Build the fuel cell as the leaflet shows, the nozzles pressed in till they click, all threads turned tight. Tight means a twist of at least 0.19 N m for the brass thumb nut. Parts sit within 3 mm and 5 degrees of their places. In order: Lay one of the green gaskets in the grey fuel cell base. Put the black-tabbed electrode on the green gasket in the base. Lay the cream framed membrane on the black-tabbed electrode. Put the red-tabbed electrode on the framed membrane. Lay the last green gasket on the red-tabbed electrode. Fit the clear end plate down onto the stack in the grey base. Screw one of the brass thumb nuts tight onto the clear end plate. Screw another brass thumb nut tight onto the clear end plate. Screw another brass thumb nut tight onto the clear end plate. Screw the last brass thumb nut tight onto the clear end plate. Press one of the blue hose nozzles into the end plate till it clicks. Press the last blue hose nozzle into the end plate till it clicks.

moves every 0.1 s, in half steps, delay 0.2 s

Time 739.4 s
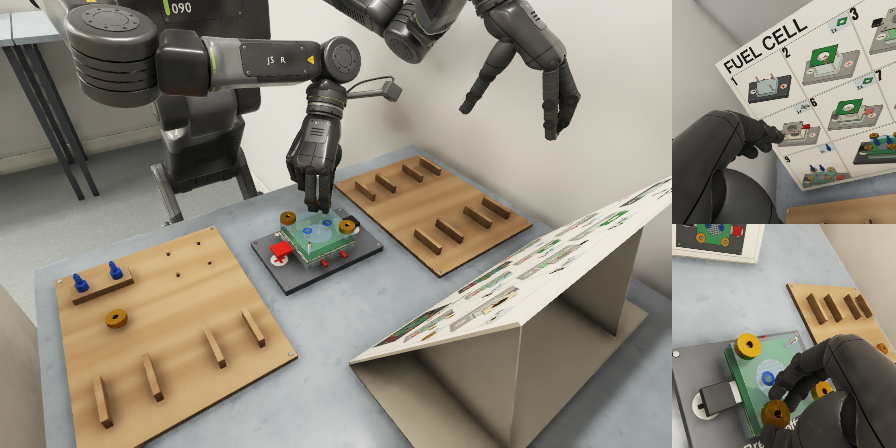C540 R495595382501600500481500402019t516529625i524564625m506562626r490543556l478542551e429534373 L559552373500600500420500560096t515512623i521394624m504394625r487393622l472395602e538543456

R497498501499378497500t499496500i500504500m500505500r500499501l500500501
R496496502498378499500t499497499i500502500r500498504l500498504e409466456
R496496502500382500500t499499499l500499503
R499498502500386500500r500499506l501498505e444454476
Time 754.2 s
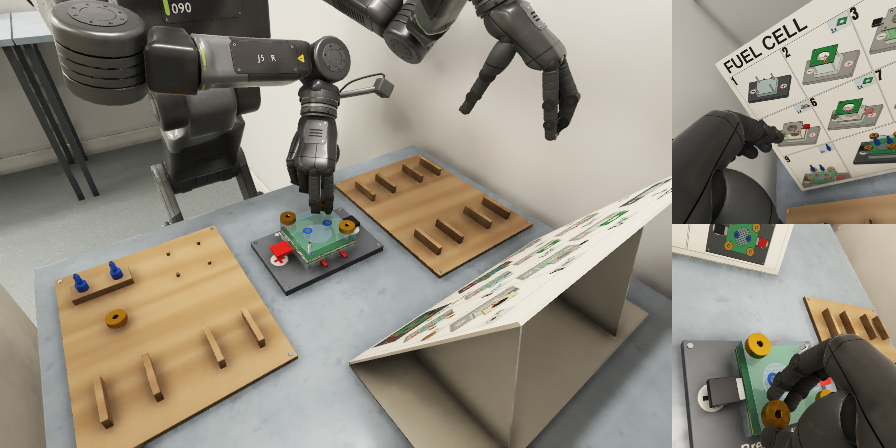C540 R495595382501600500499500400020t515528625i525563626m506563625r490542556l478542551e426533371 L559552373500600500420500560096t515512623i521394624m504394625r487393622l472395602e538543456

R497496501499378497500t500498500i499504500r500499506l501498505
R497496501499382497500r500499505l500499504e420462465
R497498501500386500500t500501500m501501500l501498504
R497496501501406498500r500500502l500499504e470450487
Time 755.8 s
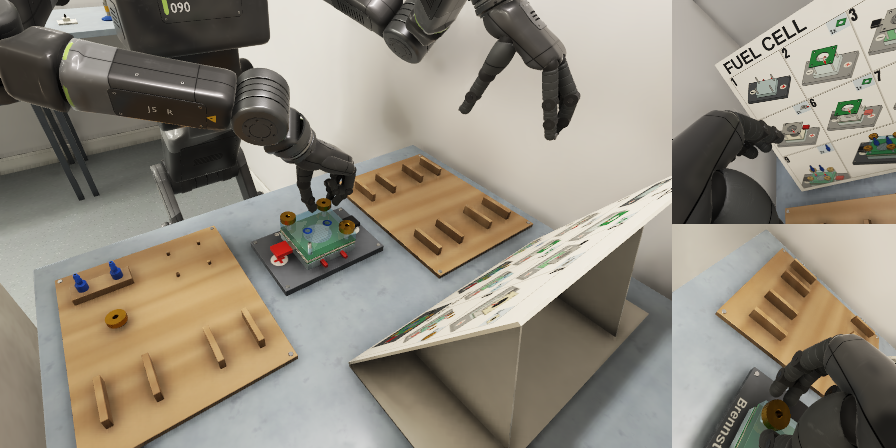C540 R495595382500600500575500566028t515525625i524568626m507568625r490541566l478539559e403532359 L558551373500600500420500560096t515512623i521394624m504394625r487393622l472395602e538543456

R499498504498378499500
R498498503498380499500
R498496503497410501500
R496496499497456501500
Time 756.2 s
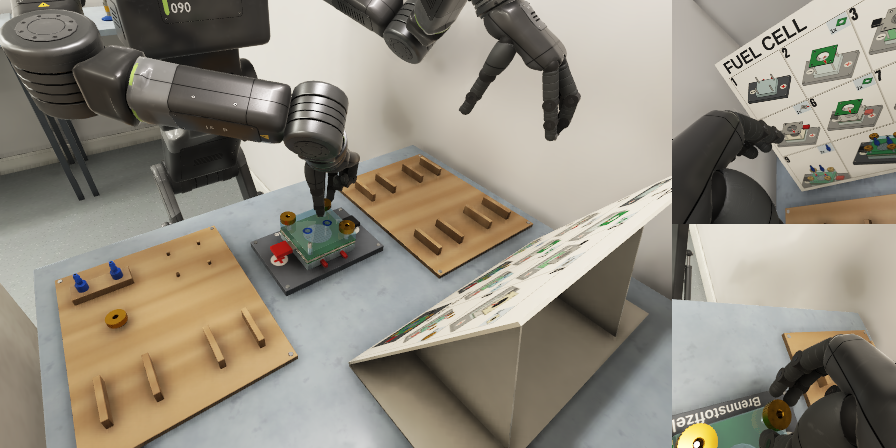C540 R495596382501600501508499600028t515525625i524568626m507568625r490541566l478539559e422536368 L559552373500600500420500560096t515512623i521394624m504394625r487393622l472395602e538543456

hold
R495498497
hold
Rt500505500i500494500m500496500
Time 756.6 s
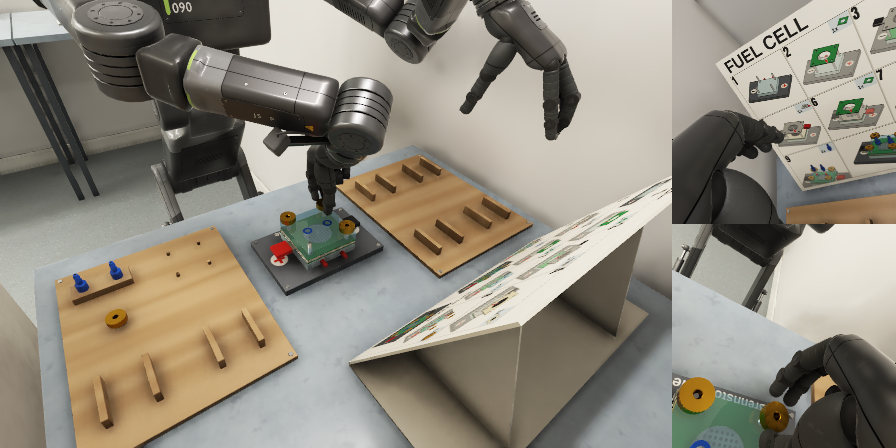C540 R495595382501600501468499595028t515525625i524568626m507568625r490541566l478539559e433534376 L559552373500600500420500560096t515512623i521394624m504394625r487393622l472395602e538543456

R499498502499502502500t500506500i500493500m500495500
R497498501500506500500t500506500i500492500m500495500
R496498502500512500500t500500499i500492499m500495500
R494498501500528500500i499498499m500494500e474500478
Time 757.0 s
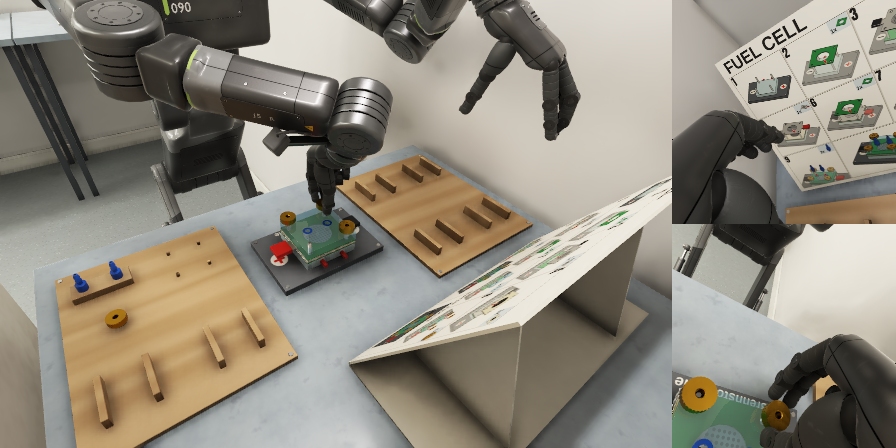C540 R495595382501600500469500595022t515528625i524564626m507565625r490541566l478539559e433534376 L559552373500600500420500560096t515512623i521394624m504394625r487393622l472395602e538543456

R496498499500566500500t500509498i499495498m500498499r500500499
R497498498500600500500t502517496i498493498m499497498r500500497l501501498
R497498498501618498500t503523494i498490497m499494496l501501497e383510438
R497498501501620498500t503521494i498489496m499492496r500500497
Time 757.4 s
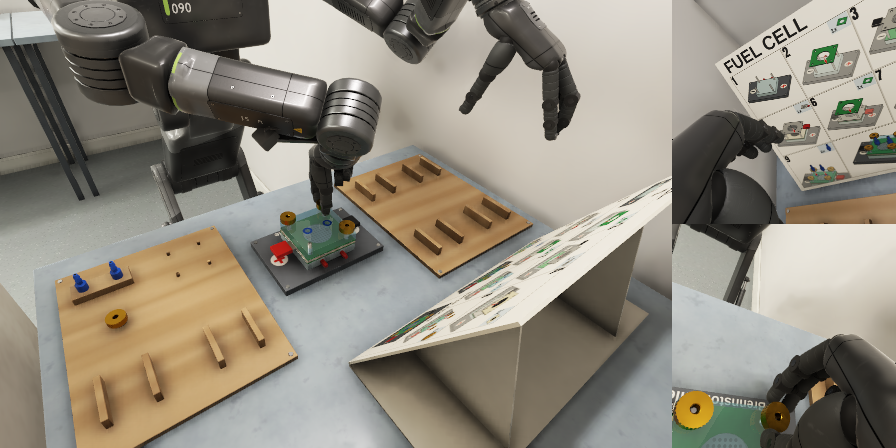C540 R495595382500600500491500600020t515527625i524561626m507562626r490541566l478539559e427535372 L559552373500600500420500560096t515512623i521394624m504394625r487393622l472395602e538543456

R497496501501610498500t503519494i498488496r500500497l501500498e407482459
R497498501501598498500m500491496r500500497l500500498e432468469
R497498501501588498500r500500497l500500498
R497496501501576498500
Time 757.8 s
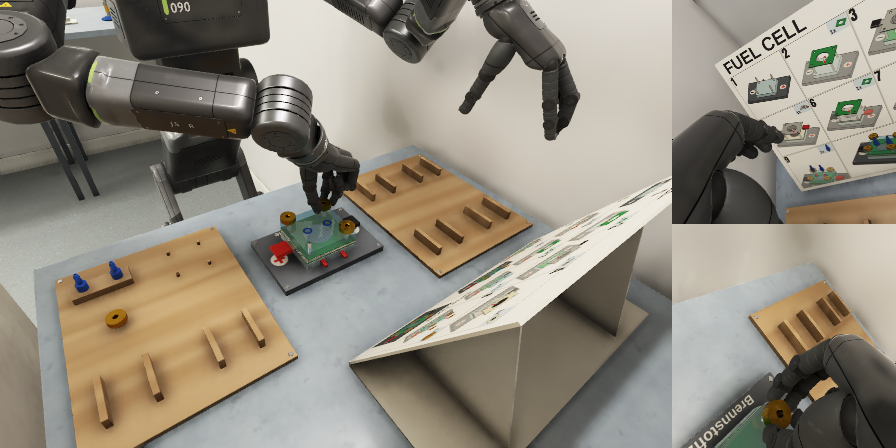C540 R495596382500600499563501577017t514531624i525562626m506563625r490541562l479540556e406535361 L558552373500600500420500560096t515512623i521394624m504394625r487393622l472395602e538543456

R497496501501570498500r500500497l500501498e488450489
R497498501501566498500
R496498502502568501500
R496498502502570501500r499501498l500501498
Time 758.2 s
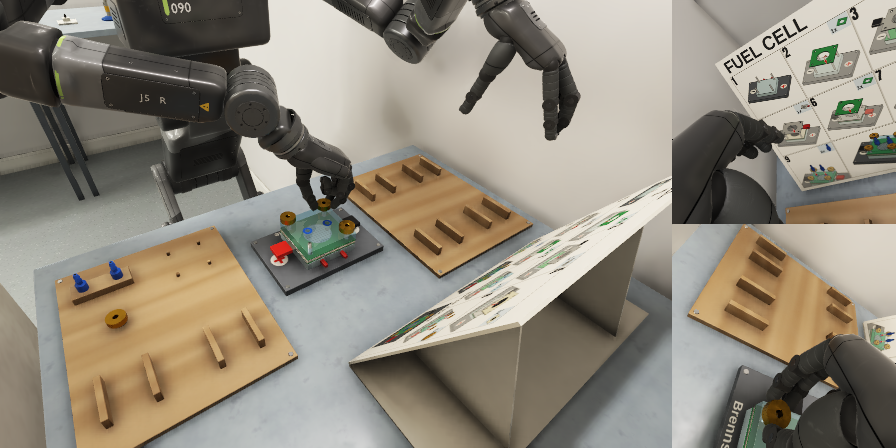C540 R495596382500600500594500533017t515531624i525562626m506563625r490540559l479540554e399527357 L559552373500600500420500560096t515512623i521394624m504394625r487393622l472395602e538543456

R497498501500570500500
R497498501500582500500
R497498501500600500500t503517495i497487496r500502499e539540517
R497498501500614500500
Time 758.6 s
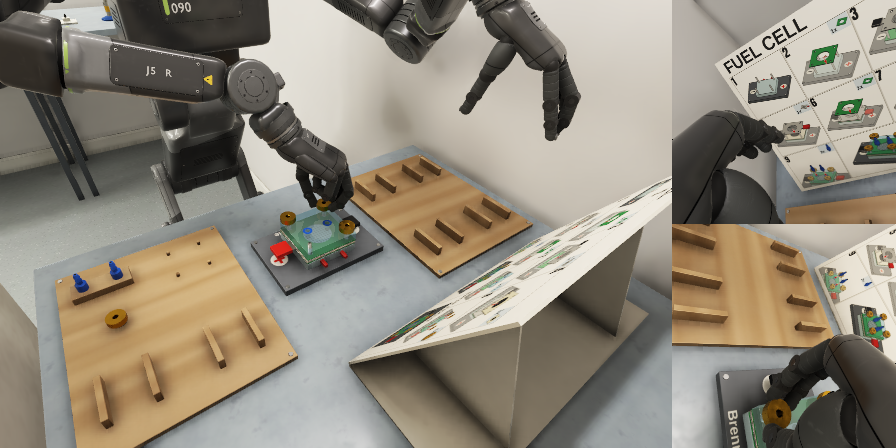C540 R495596382500600500599500487017t515531624i525562626m506563625r490541557l478541551e399526357 L559552373500600500420500560096t515512623i521394624m504394625r487393622l472395602e538543456

R498498499500620500500e581538538
R498498499502622501500
R497498501502624501500e592538557
R496498499502622501500e590530560
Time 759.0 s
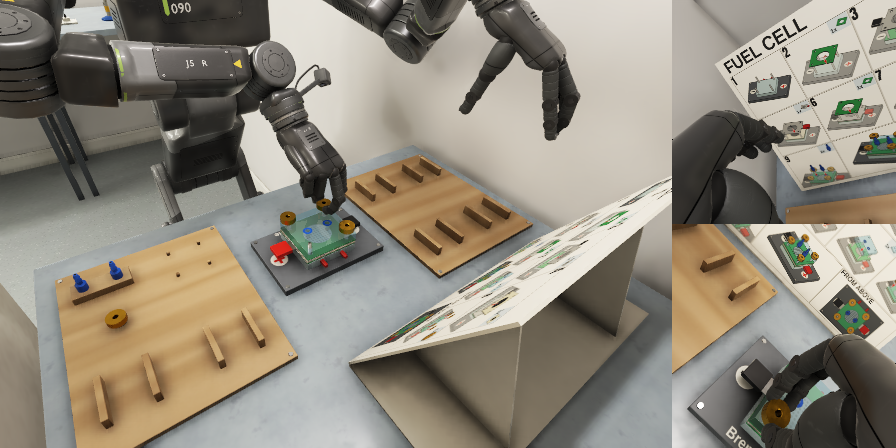C540 R495596382501600501556500417017t516530625i525562626m506562625r490543556l478541551e414537365 L559551373500600500420500560096t515512623i521394624m504394625r487393622l472395602e538543456

R494498501501622503500e591498559
R494498501499602502500e576484549
R496498502499556502500
hold
